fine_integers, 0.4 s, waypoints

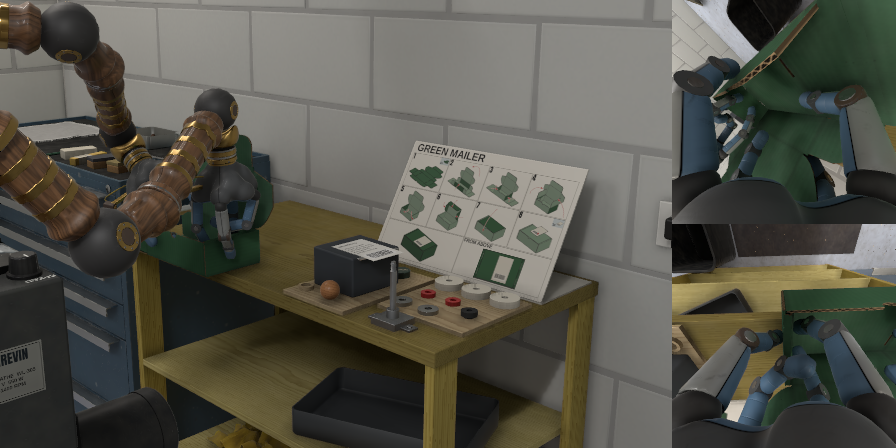R 739 -76 49, 10 3 -99, 70 71 9, 23, tips 0 -12 179, 32 -1 183, 0 31 184, 26 0 113. L 754 114 49, 12 -74 -66, -12 65 -75, 74, tips 0 43 179, 94 6 180, 0 -50 179, -58 -15 181. Base. Camera -244 -1490 573, 64 72 -27, 74 -67 0
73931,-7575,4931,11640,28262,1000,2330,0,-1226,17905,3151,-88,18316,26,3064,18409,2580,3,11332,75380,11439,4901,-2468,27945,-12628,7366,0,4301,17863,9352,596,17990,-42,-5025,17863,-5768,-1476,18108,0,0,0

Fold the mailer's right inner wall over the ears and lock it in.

74121,-7334,4968,11537,28397,1060,746,0,74,16905,2451,212,18317,13,2265,18205,2569,3,11332,75258,11130,4648,-2253,28009,-12619,7988,0,4983,17929,8418,198,18446,-40,-5017,17869,-5092,-1665,17973,7,10,1
